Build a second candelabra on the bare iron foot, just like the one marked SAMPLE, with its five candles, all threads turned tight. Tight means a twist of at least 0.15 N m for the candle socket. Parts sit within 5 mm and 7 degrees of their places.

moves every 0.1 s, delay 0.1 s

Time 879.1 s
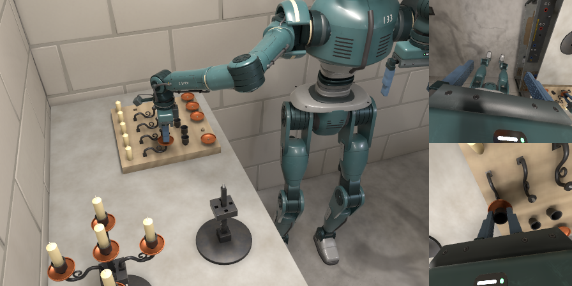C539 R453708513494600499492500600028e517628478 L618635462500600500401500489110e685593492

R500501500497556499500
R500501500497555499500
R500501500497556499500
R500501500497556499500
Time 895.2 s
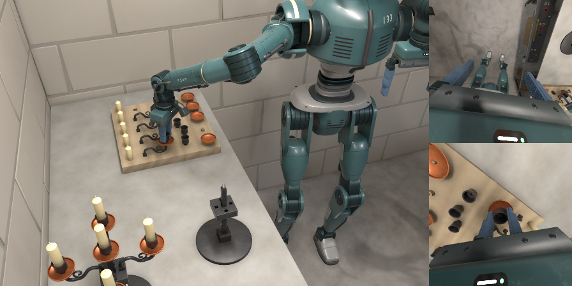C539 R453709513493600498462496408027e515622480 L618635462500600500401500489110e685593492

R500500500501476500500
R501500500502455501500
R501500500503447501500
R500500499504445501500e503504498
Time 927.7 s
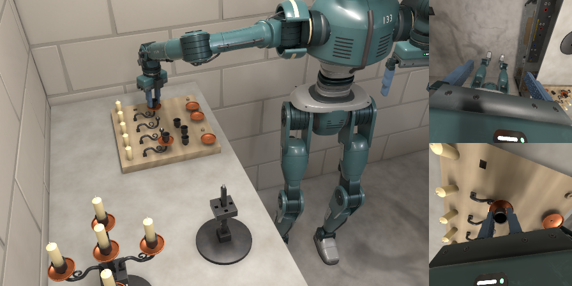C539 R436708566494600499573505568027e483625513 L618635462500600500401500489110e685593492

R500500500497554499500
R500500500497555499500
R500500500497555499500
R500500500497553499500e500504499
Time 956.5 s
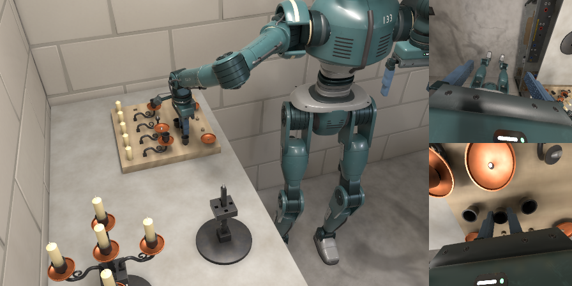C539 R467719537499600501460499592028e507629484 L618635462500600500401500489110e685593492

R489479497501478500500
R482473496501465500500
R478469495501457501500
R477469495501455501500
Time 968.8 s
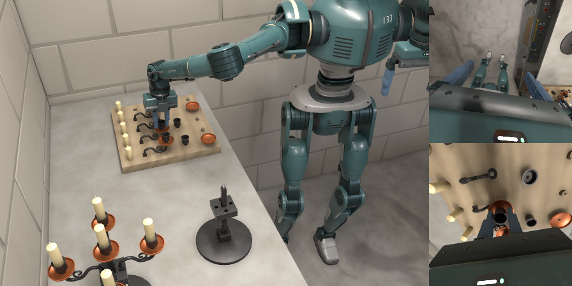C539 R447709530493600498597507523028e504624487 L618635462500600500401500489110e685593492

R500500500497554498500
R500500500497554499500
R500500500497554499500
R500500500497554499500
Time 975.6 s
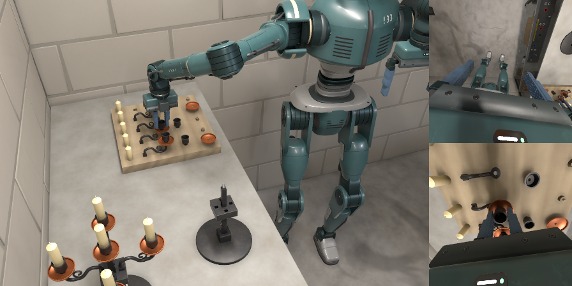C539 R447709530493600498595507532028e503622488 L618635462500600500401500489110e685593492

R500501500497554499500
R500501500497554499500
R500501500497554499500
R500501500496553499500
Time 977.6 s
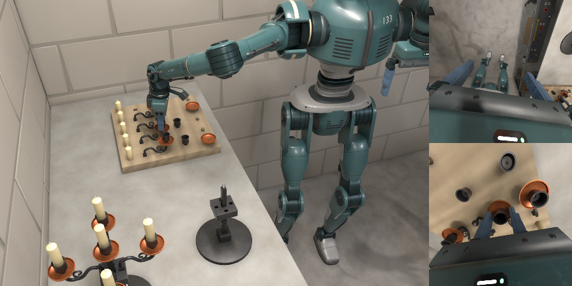C539 R447709530494600498512499401037e503622488 L618635462500600500401500489110e685594492

R500500500503443501500
R500500500504444501500
R500500500504444501500e502503498
R500500500503444501500
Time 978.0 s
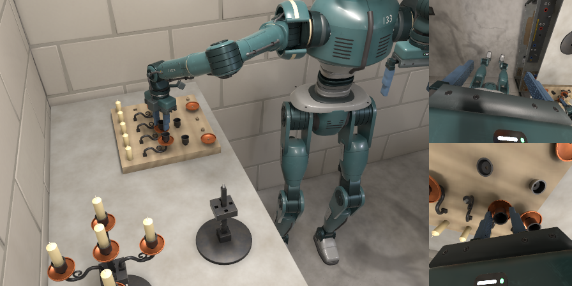C539 R447709530494600499583504445037e503622488 L618635462500600500401500489110e685594492

R500500500503443501500
R500500500503443501500
R500500500503444501500
R500500500503445501500e502503498
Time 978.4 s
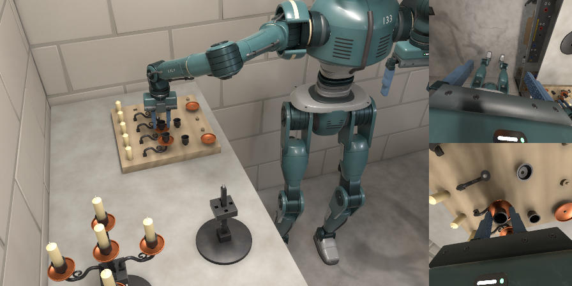C539 R447709530494600498596506528037e503623488 L618635462500600500401500489110e685594492

R500500500503448501500
R500500500502468501500
R500500500501489501500
hold
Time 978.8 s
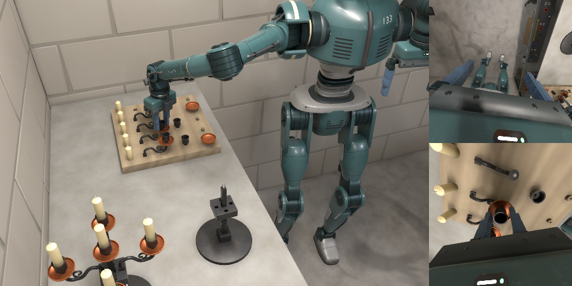C539 R447709530494600498563505578037e503624488 L618635462500600500401500489110e685594492

hold
R499500500500500500463
hold
hold
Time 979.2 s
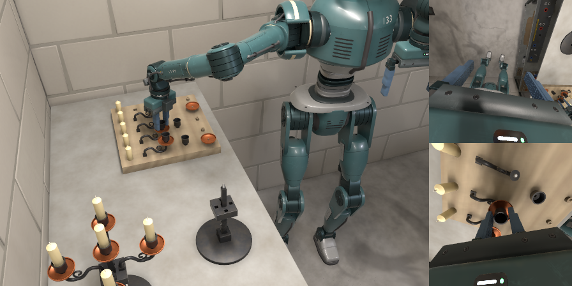C539 R447709530494600499562505578029e503624488 L618635462500600500401500489110e685594492

R500500500
R500500500500504500500
R500500500499522499500
R500499500498540499500
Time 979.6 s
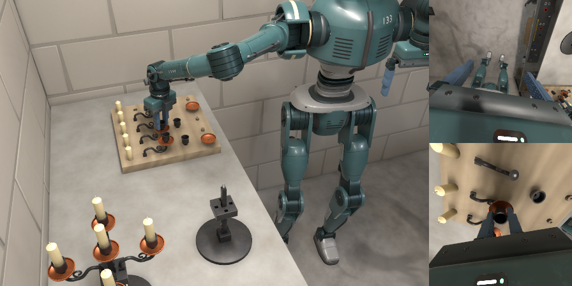C539 R447709530494600499568505573028e503624488 L618635462500600500401500489110e685594492

R500500501497548499500
R500500501497549499500
R500500500497550499500
R500500500497550499500
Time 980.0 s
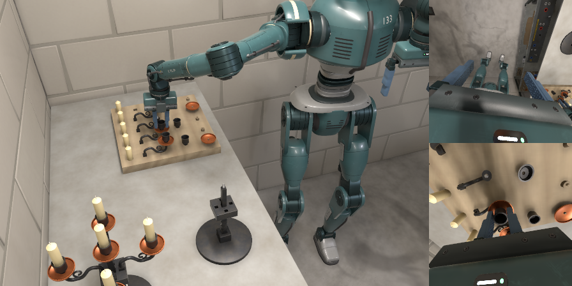C539 R447709531494600498599507510028e503623488 L618635462500600500401500489110e685594492

R500500500497550499500
R500500500497548498500
R500500500498538499500
R500500500499528499500
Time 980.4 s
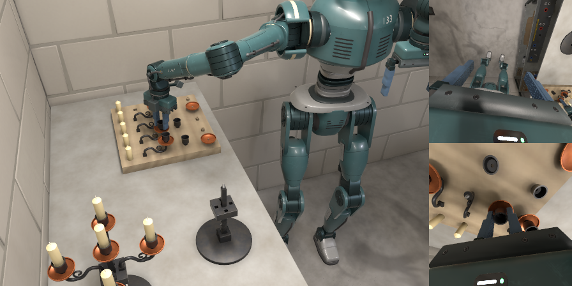C539 R447709531494600498581504441028e503622488 L618635462500600500401500489110e685594492

R500500500499524499500
R500500500499523500500
R500500500499522500500
R500500500499522500500
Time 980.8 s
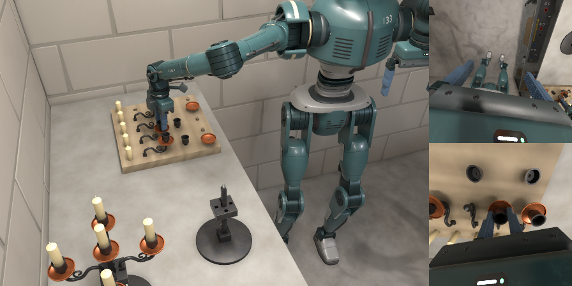C539 R447709530494600498554502416028e503622488 L618635462500600500401500489110e685594492

R500500501499516500500
R500500501499510500500
R499500500499508500500
R500500500500508500500
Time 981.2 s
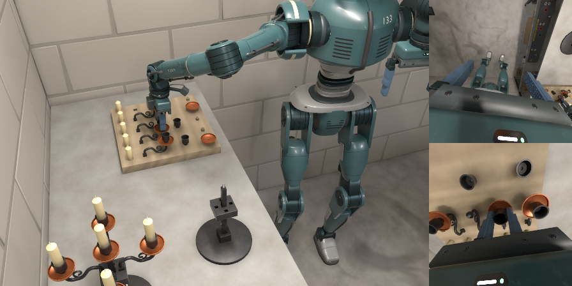C539 R447709530494600498534500406028e503622488 L618635462500600500401500489110e685594492

R500500500500508500500
R500500501500509499500
R500500501499514499500
R500500501499519500500
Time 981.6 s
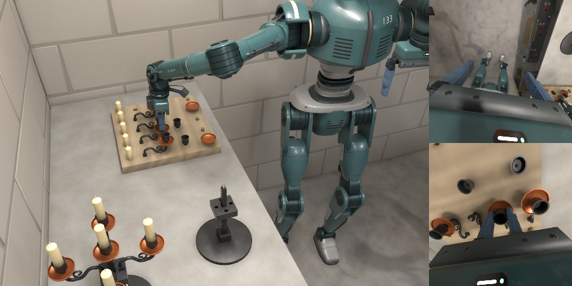C539 R447709530494600499521500402027e503622488 L618635462500600500401500489110e685594492

R500500500499516500500
R500500500500498500500
hold
hold
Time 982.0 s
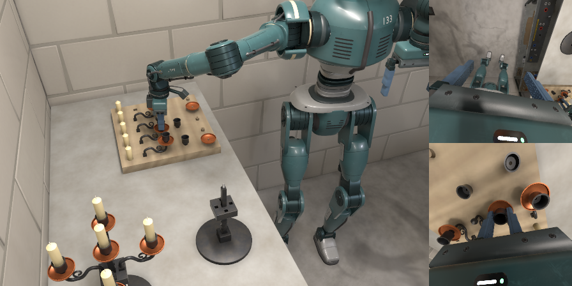C539 R447709531494600499511499401027e502622488 L618635462500600500401500489110e685594492

hold
hold
R500500499499506500500
R500500499499510500500
R500500501500508500500
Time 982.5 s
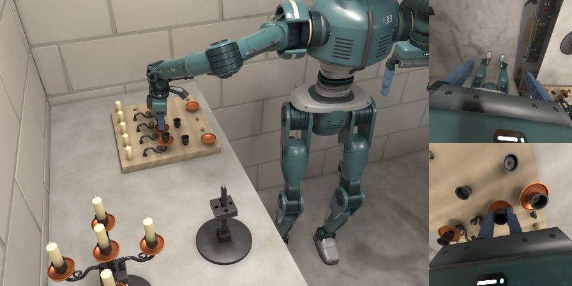C539 R447709530494600498506498400027e503622488 L618635462500600500401500489110e685594492

hold
hold
R500500502500501500539
hold
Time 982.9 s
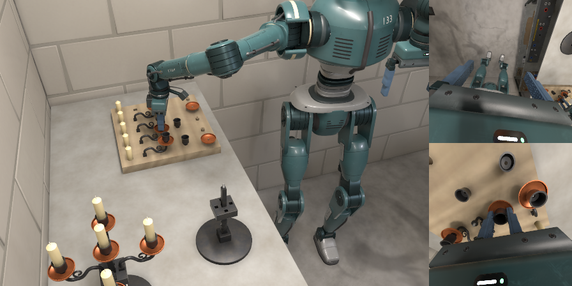C539 R447709530494600498502498400028e503622488 L618635462500600500401500489110e685594492

hold
hold
R500500499
hold
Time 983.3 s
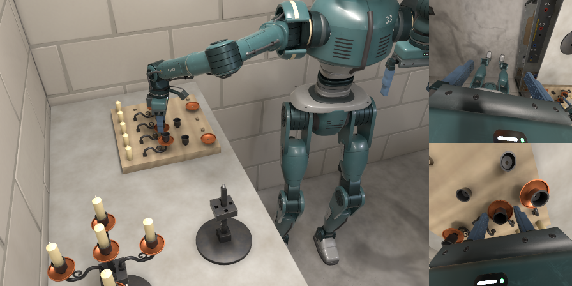C539 R447709531494600498501498400060e502622489 L618635462500600500401500489110e685594492

hold
hold
R500498500
R501487500
R502476502
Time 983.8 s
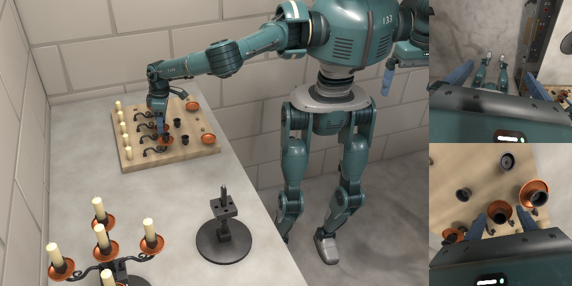C539 R447709531494600498501498400067e503622488 L618635462500600500401500489110e685594492

R505475508500496499500
R510482517501492499500
R516495530501489499500
R522506540500487498500
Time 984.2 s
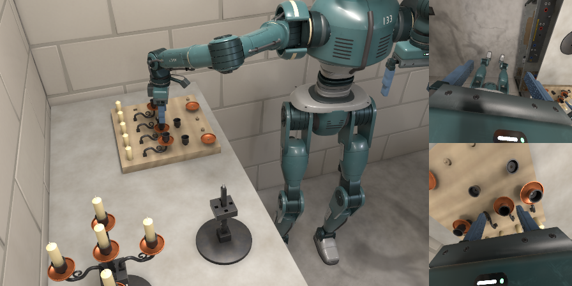C539 R450699534495600498507499400067e504618488 L618635462500600500401500489110e685594492

R524511545500485498500
R524511546501485499500
R525511546501485499500
R525511545501485498500
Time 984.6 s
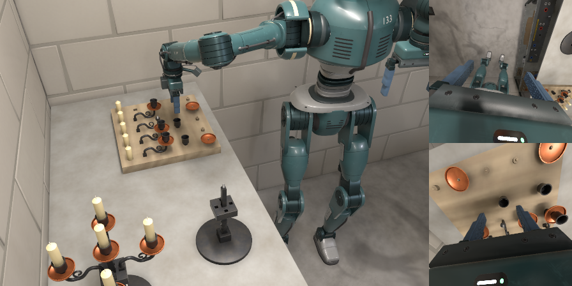C539 R460703554497600498528499404067e496618495 L618635462500600500401500489110e685594492

R523510542502486498500
R520509538502488499500
R515507528501491500500
R511504519501494500500
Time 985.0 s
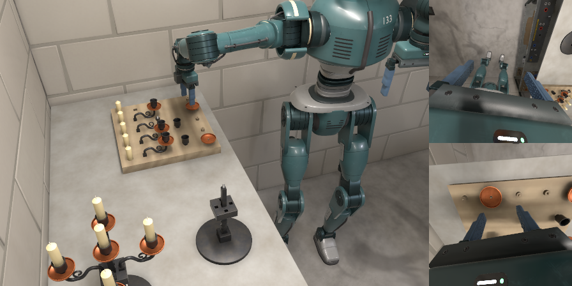C539 R470707572500600500548500412067e487622506 L618635462500600500401500489110e685594492

R505502510501497499500
hold
R500500500500500500500
hold
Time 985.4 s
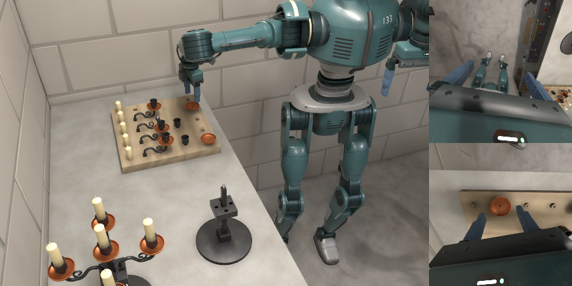C539 R473709578501600500553500415067e485623510 L618635462500600500401500489110e685594492

hold
hold
hold
R498507499500499501500
R497515498
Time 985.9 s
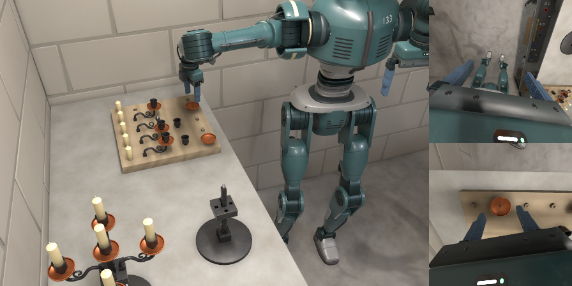C539 R473709578500600500553500415067e485623510 L618635462500600500401500489110e685594492

R498518499
R500518500
R500517500
R500514500
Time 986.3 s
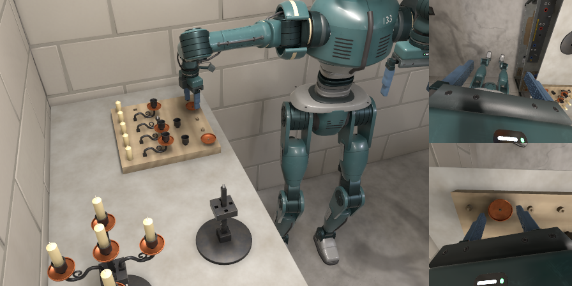C539 R472717577499600500553500415067e483624513 L618635462500600500401500489110e685594492

R500507500
R500502500
hold
hold
R500500500500500500460
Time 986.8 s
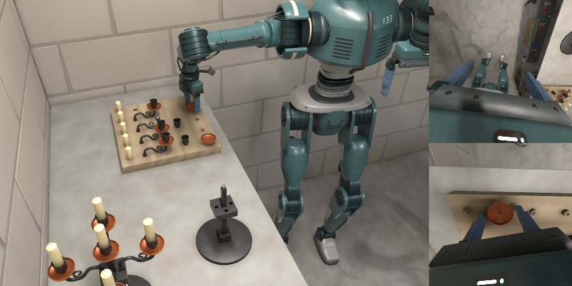C539 R472720577499600500553501415067e482624515 L618635462500600500401500489110e685594492

R500500500500500500460
R500500500500500500460
R500500500500500500460
R500500500500500500490
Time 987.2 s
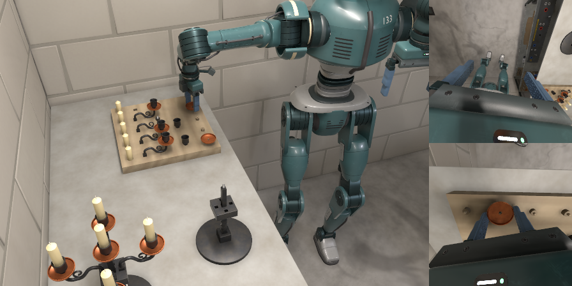C539 R472720577499600500553501415054e482624515 L618635462500600500401500489110e685594492

R500500500500500500490
R500500500500500500490
hold
R500496500
R500488500
R497486497500492500500
R492489490500477500500
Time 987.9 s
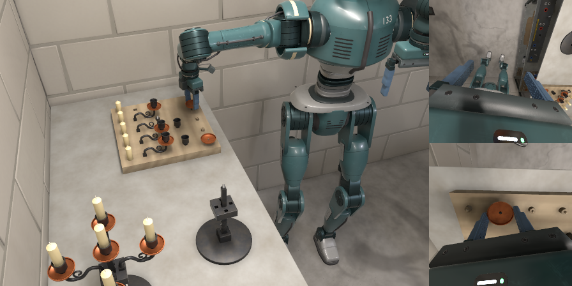C539 R472716577499600500555501416054e483624514 L618635462500600500401500489110e685594492

R486492485501465500500e509501483
R483493482502458501500
R482493481502454501500
R481492480501454501500
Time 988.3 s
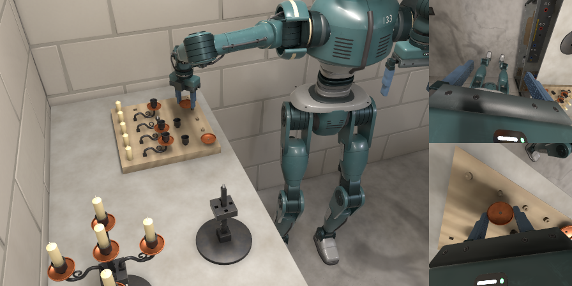C539 R466713570498600502591502458054e486624507 L618635462500600500401500489110e685593492

R480492480500454501500
R481492480500454502500
R482492480501455502500
R482492480500456502500
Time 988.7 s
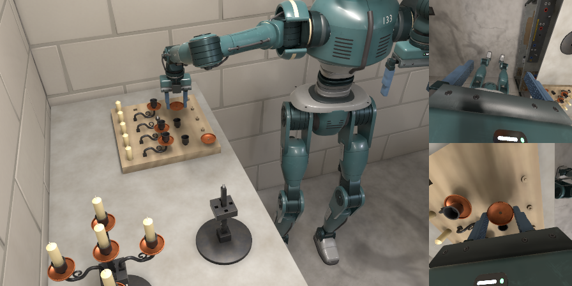C539 R457709561496600501596504527054e490623501 L618635462500600500401500489110e685594492

R485493484500462502500
R489495488500472501500
R493497492500482501500
hold
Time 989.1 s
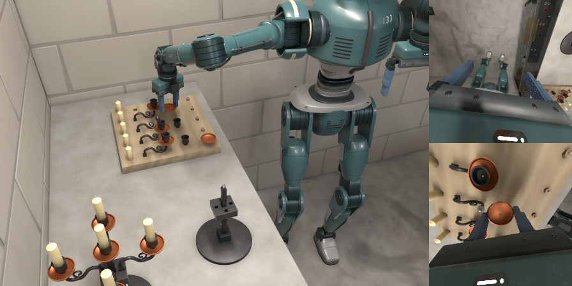C539 R451707555494600498570505571054e493622499 L618635462500600500401500489110e685594492

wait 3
R500500500
hold
hold
R494501496
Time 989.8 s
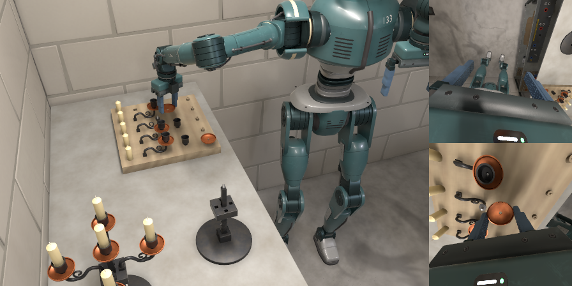C539 R451706554493600498568506573054e493622498 L618635462500600500401500489110e685594492

R488502492500499499500
R485503490
R485503490
R486502491
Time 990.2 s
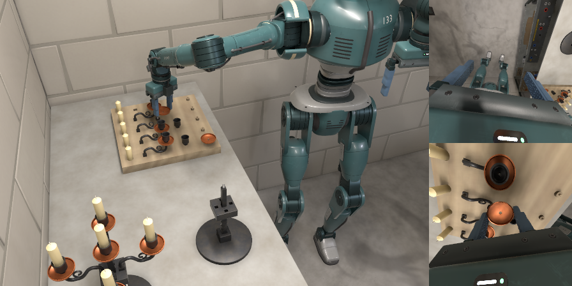C539 R446707551495600498567505574054e492622499 L618635462500600500401500489110e685594492

R489502493
R494501496
R498500498
R500500499499500500500
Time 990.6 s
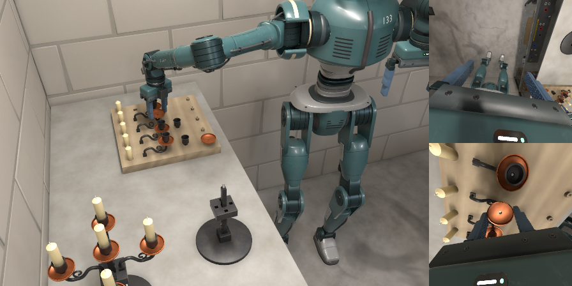C539 R442708548495600498567505574054e492623499 L618635462500600500401500489110e685594492

hold
hold
R499500500500501500500
R499501501
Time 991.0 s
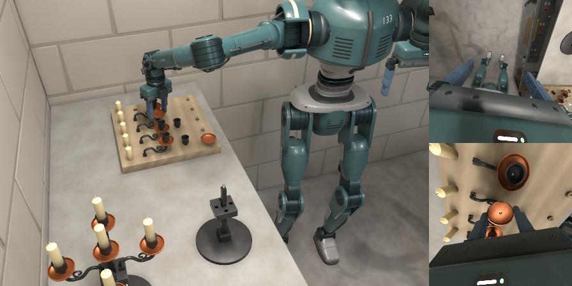C539 R442708548495600497567506574054e492623500 L618635462500600500401500489110e685594492

R500503501
R500504500
R500504499
R500504500
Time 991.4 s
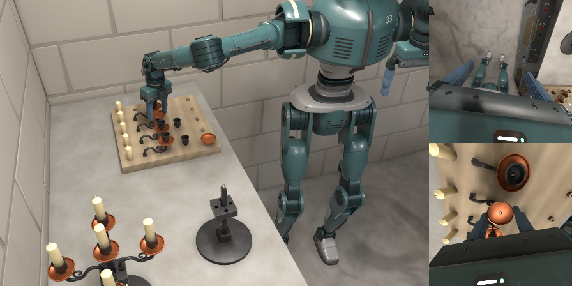C539 R442710548495600497568506573054e491623500 L618635462500600500401500489110e685594492

R499505500
R499505500
R500504500
R500504500
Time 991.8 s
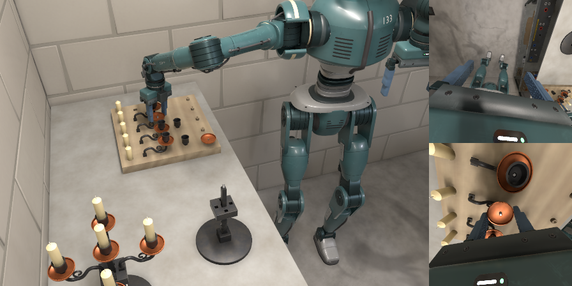C539 R442712548495600497568506573054e491624501 L618635462500600500401500489110e685594492

R500500500
hold
R500500500
hold
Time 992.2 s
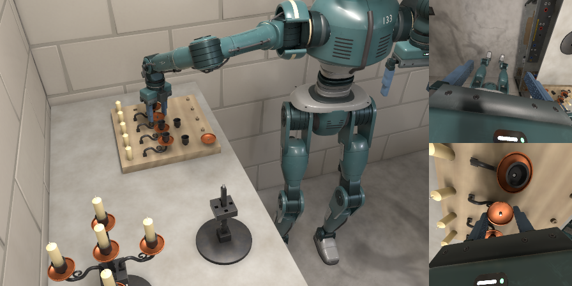C539 R442712548495600497568506573054e491624501 L618635462500600500401500489110e685594492

hold
hold
R500500500500500500512
hold
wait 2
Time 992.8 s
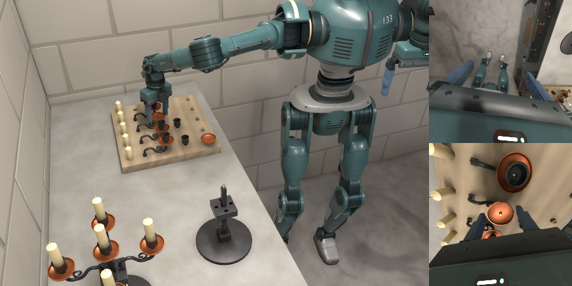C539 R442712548495600497568506573066e491624501 L618635462500600500401500489110e685594492

R500497500
R501490500
R503482500500496500500
R506475500501483499500
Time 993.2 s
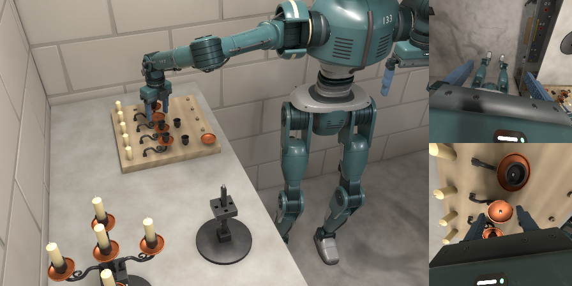C539 R442709548494600497567506574066e491623500 L618635462500600500401500489110e685594492

R510476500501469499500
R518489500501459499500
R525502500502454498500
R528510500502453498500
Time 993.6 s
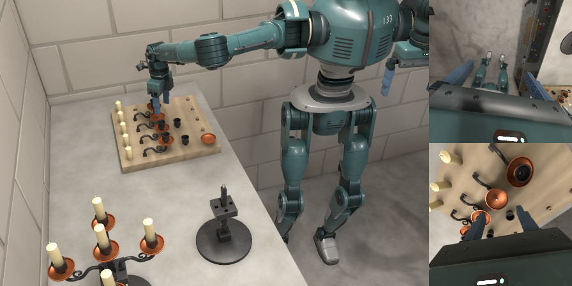C539 R448701548497600497523503597066e494620497 L618635462500600500401500489110e685593492

R526513500502457499500
R520512500502467500500
R514508500501477500500
R507504501500489499500
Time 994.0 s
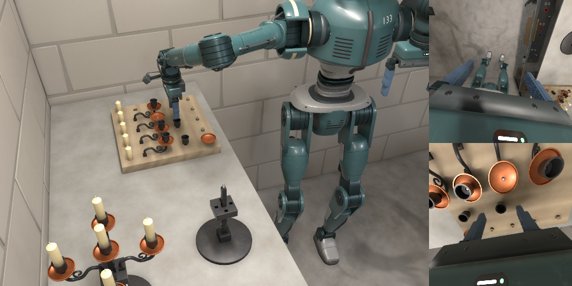C539 R458706548499600500466500594066e498619493 L618635462500600500401500489110e685593492

R502501500500497499500
hold
hold
hold
hold
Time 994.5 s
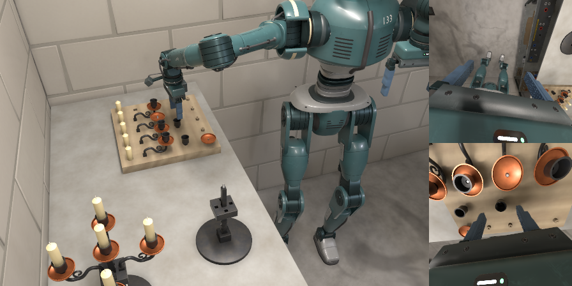C539 R459707548500600500461500592066e498619493 L618635462500600500401500489110e685594492

hold
R499509500500500501474
R499517500
R499521501501500501500
R499520501
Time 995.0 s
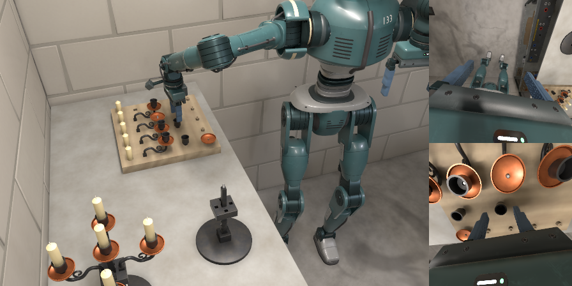C539 R459712548499600500461500592050e497620494 L618635462500600500401500489110e685594492

R500518500
R500516500e497508502
R500510500
hold
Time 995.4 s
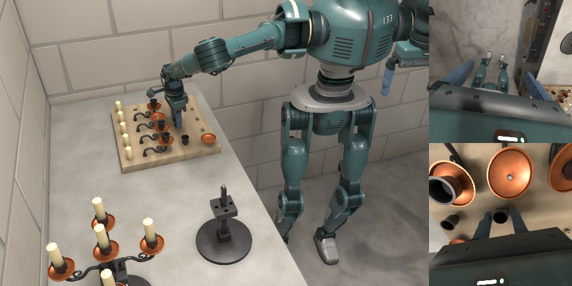C539 R459720548499600501461499592040e495623496 L618635462500600500401500489110e685593492

hold
hold
R500499500500500500460
hold
hold
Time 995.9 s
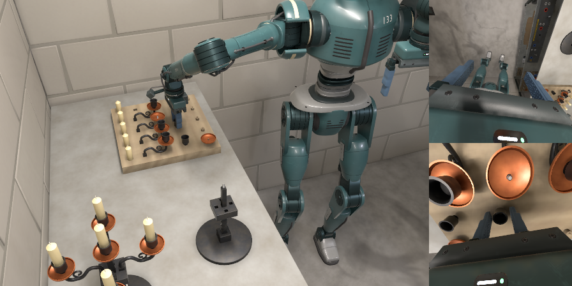C539 R459720549499600501461499592035e495624496 L618635462500600500401500489110e685593492

hold
hold
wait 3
R500497500
R500492500
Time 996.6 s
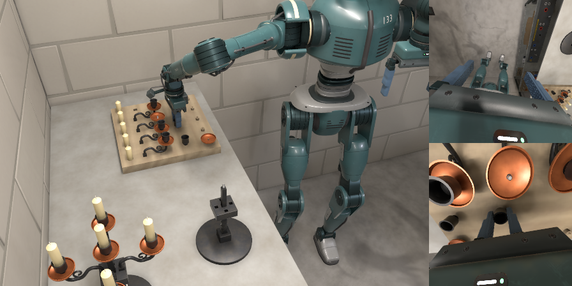C539 R459720549499600501461499592027e495624496 L618635462500600500401500489110e685593492

R499483500500494500500
R497473500500483500500
R492470501501472501500
R486472502501463501500
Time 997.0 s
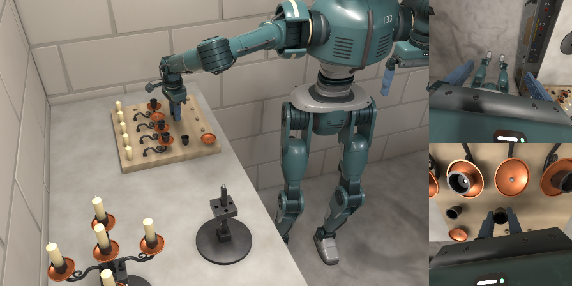C539 R458710549498600501445498583027e497622494 L618635462500600500401500489110e685593492

R480477503501458501500
R476482504500457502500
R478489504500458502500
R483498503500460502500
